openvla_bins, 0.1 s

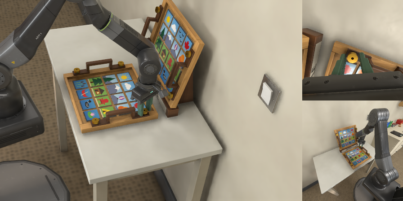R -25 35 1667, -8 74 67, -69 45 -57, 33. Base. Camera 2019, 8 -74 -67

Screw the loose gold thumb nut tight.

128 128 128 131 97 100 76 128 128 128
